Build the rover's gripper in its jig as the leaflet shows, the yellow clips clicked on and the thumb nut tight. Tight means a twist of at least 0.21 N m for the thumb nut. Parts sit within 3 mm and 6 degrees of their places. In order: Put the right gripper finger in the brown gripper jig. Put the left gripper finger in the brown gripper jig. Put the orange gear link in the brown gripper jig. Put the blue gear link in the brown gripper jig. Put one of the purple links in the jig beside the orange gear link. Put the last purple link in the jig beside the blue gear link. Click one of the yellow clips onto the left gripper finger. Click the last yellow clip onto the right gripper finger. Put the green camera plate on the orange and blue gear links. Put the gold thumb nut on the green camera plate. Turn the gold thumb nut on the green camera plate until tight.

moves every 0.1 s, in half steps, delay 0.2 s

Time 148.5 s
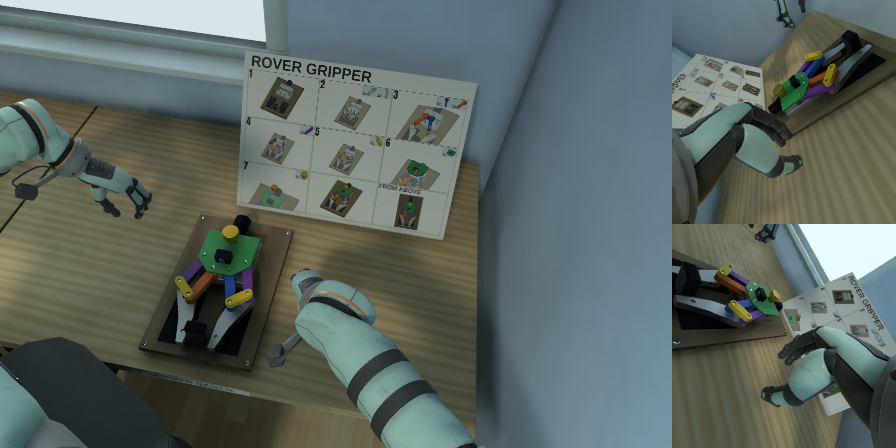C551 R498668341505599511467491594043t512511604i518567606m503567605e537612251 L417668387500600500400500492024t512479604i518442605m503443605e331658374

hold
hold
hold
hold
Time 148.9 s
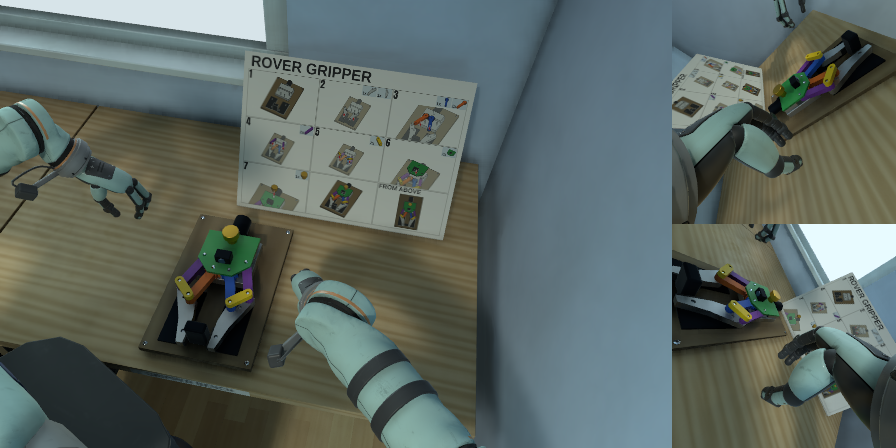C551 R498668341505599511467491594043t512511604i518567606m503567605e537612251 L417668387500600500400500492024t512479604i518442605m503443605e331658374

hold
hold
hold
hold
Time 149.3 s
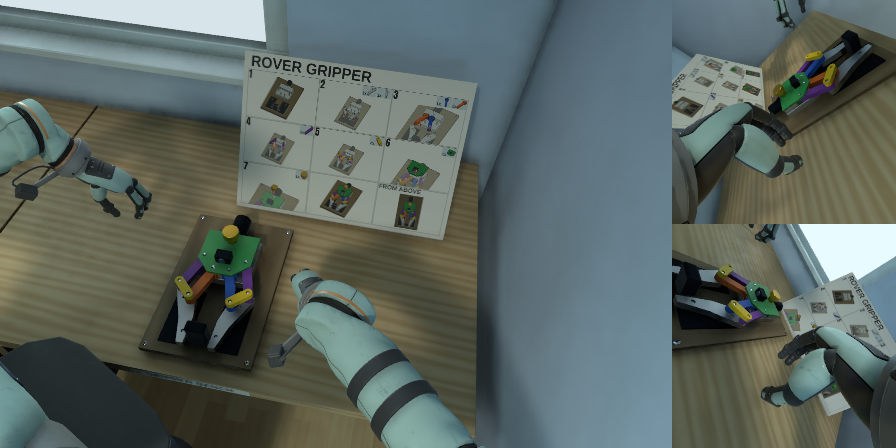C551 R498668341505599511467491594043t512511604i518567606m503567605e537612251 L417668387500600500400500492024t512479604i518442605m503443605e331658374

done
